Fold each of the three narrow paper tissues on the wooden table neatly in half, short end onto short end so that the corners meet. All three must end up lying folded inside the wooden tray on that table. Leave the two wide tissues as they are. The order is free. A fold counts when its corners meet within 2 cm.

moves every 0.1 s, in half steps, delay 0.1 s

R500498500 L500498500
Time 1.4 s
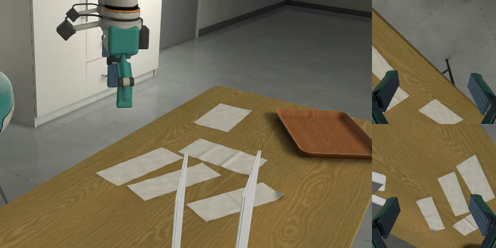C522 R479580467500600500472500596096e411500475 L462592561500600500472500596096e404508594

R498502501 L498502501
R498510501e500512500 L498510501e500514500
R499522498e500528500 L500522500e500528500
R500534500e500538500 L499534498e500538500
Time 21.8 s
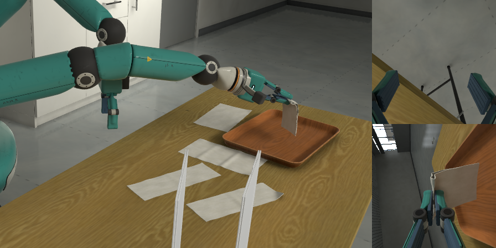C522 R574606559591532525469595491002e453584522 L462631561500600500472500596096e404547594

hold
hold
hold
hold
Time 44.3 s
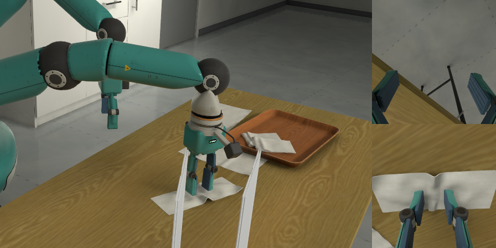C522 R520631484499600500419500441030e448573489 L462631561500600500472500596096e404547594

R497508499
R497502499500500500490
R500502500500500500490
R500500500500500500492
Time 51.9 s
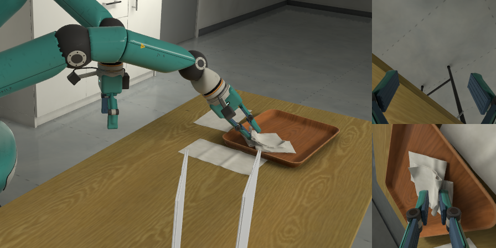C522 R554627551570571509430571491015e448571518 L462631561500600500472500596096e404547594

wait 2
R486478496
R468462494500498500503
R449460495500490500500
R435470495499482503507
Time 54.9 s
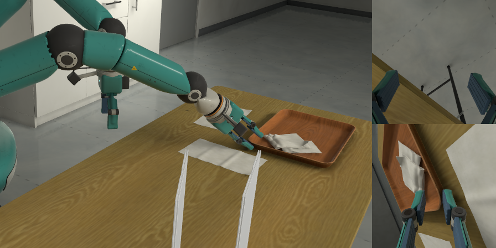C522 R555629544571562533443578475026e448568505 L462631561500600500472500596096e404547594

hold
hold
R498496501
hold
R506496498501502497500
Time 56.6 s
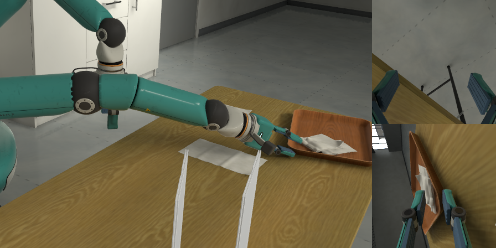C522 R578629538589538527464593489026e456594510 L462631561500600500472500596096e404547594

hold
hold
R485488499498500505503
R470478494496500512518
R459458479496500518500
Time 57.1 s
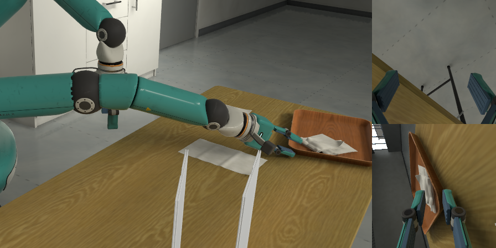C522 R577628537588539526462592488026e456592509 L463631561500600500472500596096e404547594

R451448464495500521531
R449438452493500522500
R447436447493500524534
R448434442493500524500
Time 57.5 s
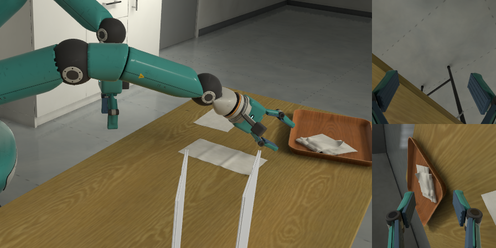C522 R566616529580554524448584484067e448569501 L462631561500600500472500596096e404547594

R450434443493500522523
R457442451494500519500
R468456463496500514500
R483476481499500509500
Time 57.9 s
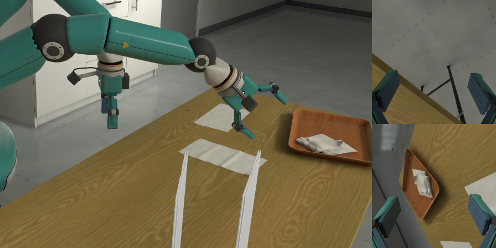C522 R557604519572566521437575481096e443561497 L462631561500600500472500596096e404547594

hold
hold
R515510518502502493482 L487492524
R530522538503504484460 L473486550
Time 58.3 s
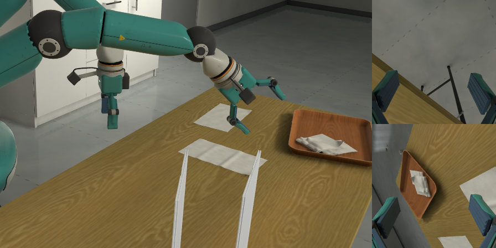C522 R554602516570569521434573481096e442560496 L462631561500600500472500596096e404547594

R544536559503506478460 L462482573
R556540567505510473460 L454480586
R559544572507510472460 L452480591
R558542573507508472460 L452480591
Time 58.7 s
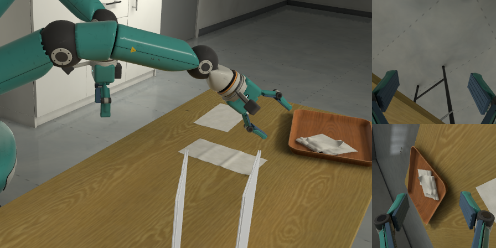C522 R566611530582554518447584487060e449571506 L454627578500600500472500596096e392538609

R549536561506506475460 L452478591
R538526546505504479460 L452478591
R519510525504504488460 L450478594
R506500506502502495460 L454478591
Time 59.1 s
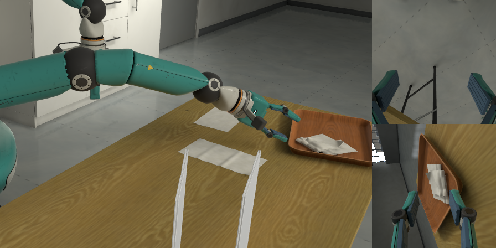C522 R575619541590541517460591492039e454583513 L444624596500600499472501596096e383534618

L459482576
L469486557
L483490531
hold
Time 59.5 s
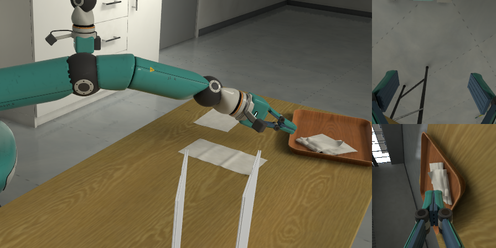C522 R576619542591539516462592493000e454585514 L436621613500600499472501596096e371532626

hold
hold
hold
hold
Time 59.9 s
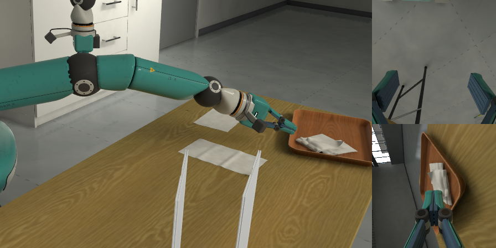C522 R576619542591539516462592493000e454585514 L435620615500600500472500596096e371532626

hold
L498496501
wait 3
R504512501
R511528502
R515540501
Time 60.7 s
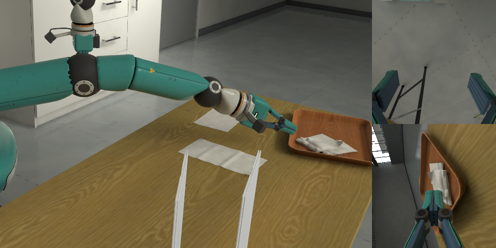C522 R576620542591539516462592493000e455587514 L435620615500600500472500596096e371532626

R512538498498500501500
R500524489499500504500
R492510477498500507500
R482506462498500511500
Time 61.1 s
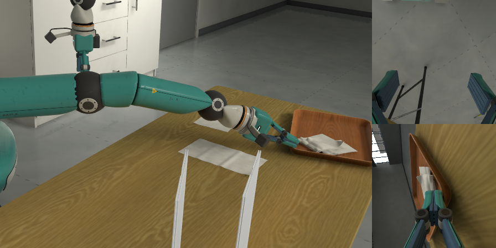C522 R578628541590540516461592493000e456595516 L435620615500600500472500596096e371532626

R478506450497500516500
R476506445496502518500
R475506447497502520500
R473506448497500520500
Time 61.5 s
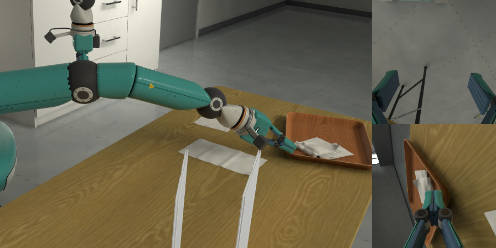C522 R574628532586549515452587491000e455587509 L435620615500600500472500596096e371532626

R476506449496500518500
R478506457497500516500
R482506466498500511500
R488506479498500507500
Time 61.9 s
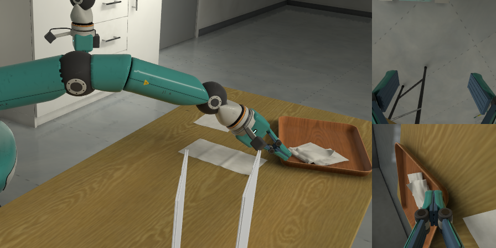C522 R570628522580559514442581490000e453581503 L435620615500600500472500596096e371532626

R495506491499500504500
hold
hold
R499488496
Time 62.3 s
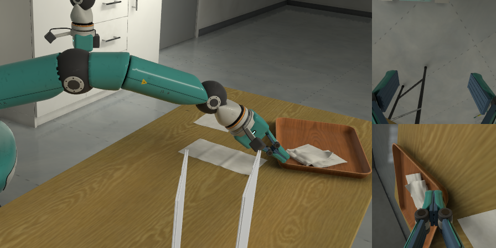C522 R568628520578561514440579489000e453580502 L435620615500600500472500596096e371532626

R499472496499500503510
R503464497491496499506
R505470496483490495507
R506484494476484493500
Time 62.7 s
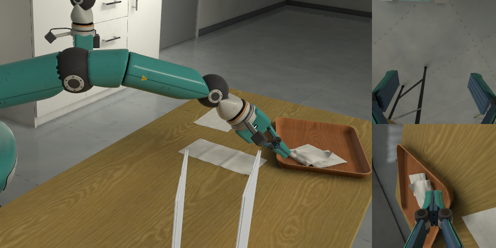C522 R569623519578562513440579486000e453579502 L435620615500600500472500596096e371532626

R507492491471480491500
R507496491471480489505
R507498491471480489507
R507500491469480492500
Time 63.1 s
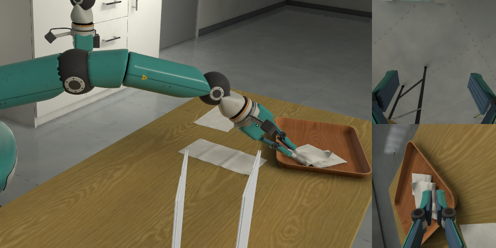C522 R570622518580559512448577462008e453580502 L435620615500600500472500596096e371532626

R509500490469480492503
R509500490471480491500
R509500490471482491503
R509498490471482491500
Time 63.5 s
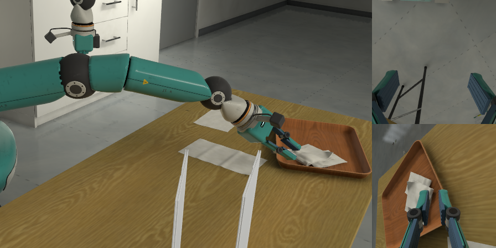C522 R573623516581557511461568438014e454583502 L435620615500600500472500596096e371532626

R507500491471480491503
R507500491469480492500
R507500491471480491500
R506498494476484492500
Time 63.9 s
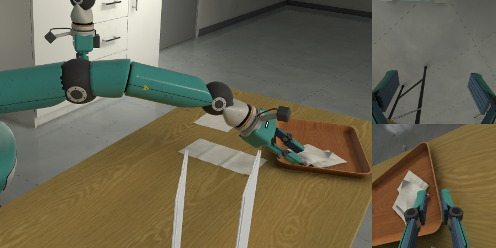C522 R575623513584554511478551417020e455586502 L435620615500600500472500596096e371532626

R506498494481488494500
R503496497490492497500
R499498498497498499503
hold
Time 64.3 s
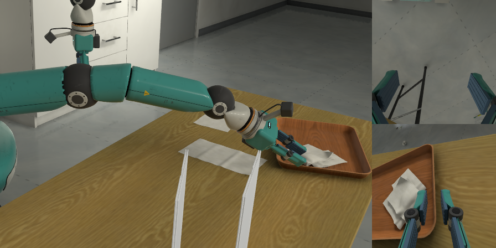C522 R576623513585552512486542410020e455587501 L435620615500600500472500596096e371532626

hold
hold
hold
R500512506
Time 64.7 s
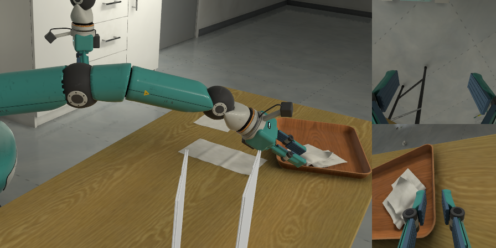C522 R576623512585552511486542410023e455587501 L435620615500600500472500596096e371532626

R503526514500498500495
R503528514
R501520510500500500486
R498512507
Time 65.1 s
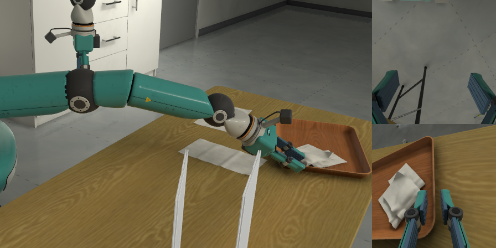C522 R576629515584552512487542410010e456591503 L435620615500600500472500596096e371532626

R499506504500500500490
R501502502
hold
R498502501500500500500
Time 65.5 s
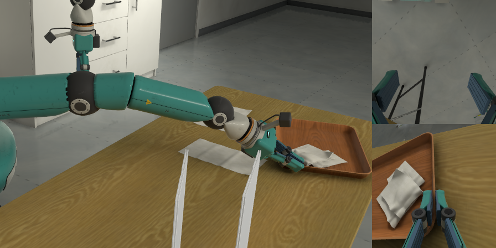C522 R577630516585552512486542410004e456592503 L435620615500600500472500596096e371532626

hold
hold
R492502490498506501500
R486500479498512501500
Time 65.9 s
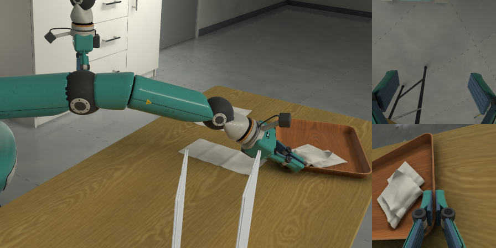C522 R576630516585552511486543411004e456591503 L435620615500600500472500596096e371532626

R481500471496516501500
R480500467496520501500
R479498465499524503500
R478498463499526503500
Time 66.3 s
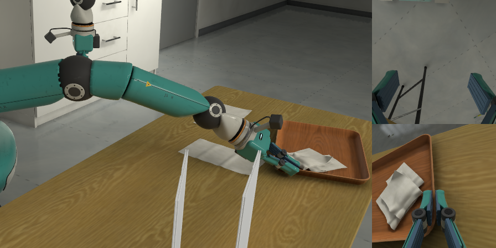C522 R572630510586552501475543413004e454583500 L435620615500600500472500596096e371532626

R478498463498526501500
R478498463498526501500
R480498469499524503500
R485498476499520503500
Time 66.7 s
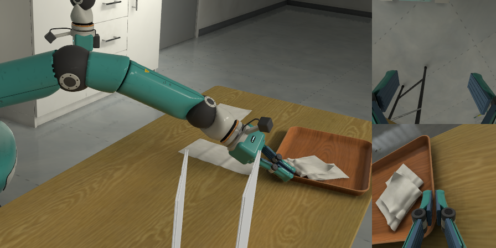C522 R568630502585551487461543419004e452577499 L435620615500600500472500596096e371532626

R491498486
R496498495498506501500
hold
R497498499499504503500
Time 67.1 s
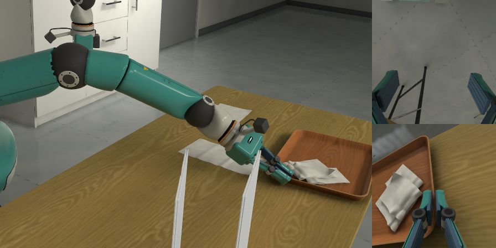C522 R567630500584551481456543421004e451576499 L435620615500600500472500596096e371532626

hold
hold
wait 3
R496498499
hold
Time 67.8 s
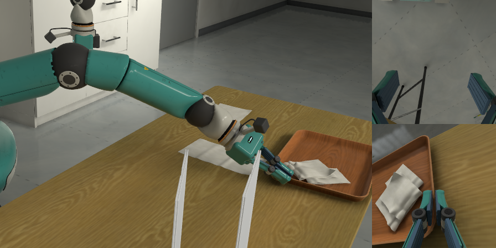C522 R567630500584551481455543422004e451576499 L435620615500600500472500596096e371532626

hold
R489498493499508503500
R483498489499514503500
R477498483498520501500
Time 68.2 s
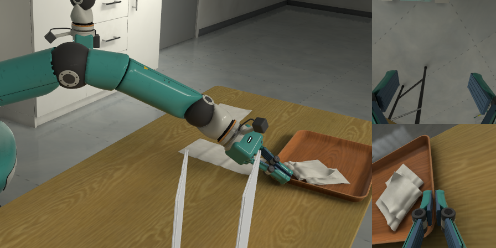C522 R566630500583552479454543422004e451576499 L435620615500600500472500596096e371532626

R474498480498526501500
R474498480499528503500
R472498480499528503500
R470498476499528503500
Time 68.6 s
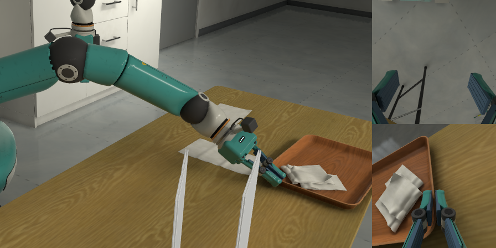C522 R561630496579552466442543430004e450573500 L435620615500600500472500596096e371532626

R470498475499526503500
R468498475499526503500
R465498478501528502500
R459498480501528502500
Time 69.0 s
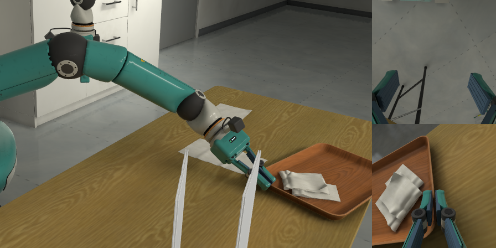C522 R555630491571552452430543442004e449572501 L435620615500600500472500596096e371532626

R456500484499526503500
R455498486499526503500
R453498487499528503500
R455498486499528503500
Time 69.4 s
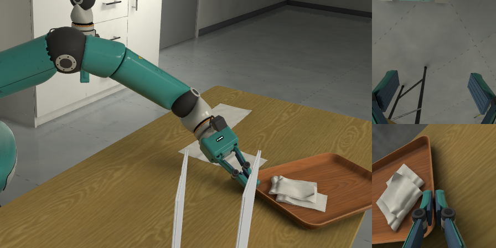C522 R544630488560551438420543458004e448568503 L435620615500600500472500596096e371532626

R457498487501526502500
R465498491501522502500
R472498493501518502500
R483500495499512503500
